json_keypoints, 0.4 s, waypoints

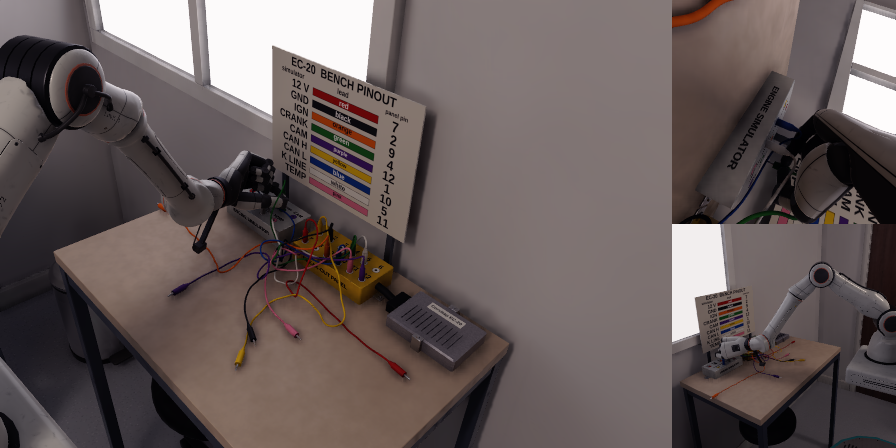R 850 211 86, 83 -46 -32, 48 88 -2, 0, tips 24 55 154, 26 80 157, 9 64 88, -14 62 79, -32 60 71. Base. Camera 57 -570 778, 65 51 -57, 65 -76 6
{"arm": {"points": [750.9, 266.3, 124.3, 845.6, 202.3, 86.3, 855.2, 219.9, 86.0], "thumb": [24.3, 54.8, 154.1], "index": [25.8, 79.8, 156.6], "middle": [9.0, 64.0, 88.1], "ring": [-14.4, 62.1, 78.7], "little": [-31.6, 59.6, 71.2]}, "base": [0.0, 0.0, 0.000]}

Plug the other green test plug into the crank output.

{"arm": {"points": [751.2, 266.2, 116.7, 845.8, 202.3, 78.6, 855.4, 219.8, 78.2], "thumb": [25.7, 67.0, 148.0], "index": [28.1, 67.6, 150.2], "middle": [9.5, 64.2, 87.7], "ring": [-14.5, 62.7, 77.7], "little": [-31.0, 59.5, 71.3]}, "base": [0.0, 0.1, 0.000]}
